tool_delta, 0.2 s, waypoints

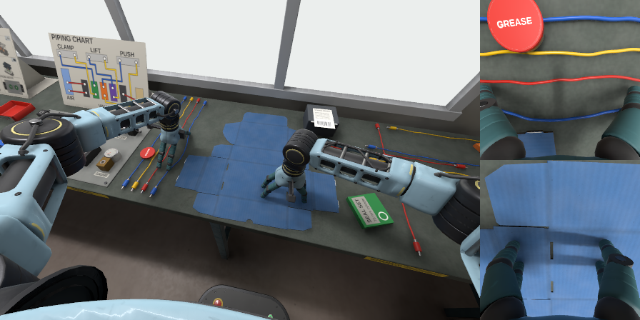R 143 563 309, 0 100 1, -99 0 14, 112, tips 18 -67 131, 19 65 132, -19 66 131, -19 -67 131. L -255 578 504, -13 99 4, 23 -1 97, 112, tips 19 94 113, 19 -95 113, -19 -95 112, -19 93 114. Base. Head 11 52. Camera 579, 0 79 62, 100 0 0

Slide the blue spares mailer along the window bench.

R503499494500501500482t500513500i500488499m500488500r500513500 L501499488501500500500t500500500i500500500m500499499r500501499 B500500500
